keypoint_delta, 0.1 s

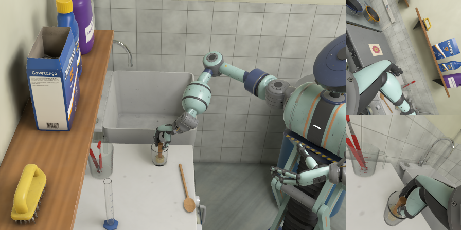R -10 1406 1631, -18 98 -10, -70 -6 71, 19, tips 15 28 124, 24 63 125, 6 61 126, -10 43 56. L 394 993 1105, -58 0 81, 74 -42 53, 96, tips 15 12 123, 21 -106 124, 4 -106 125, -13 -107 122. Camera 1508, 2 60 80, 100 -3 0

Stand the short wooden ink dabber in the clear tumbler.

R500500500503500497497499503t500497500i500502500m500502500r500500500 L500500500500500500500500500
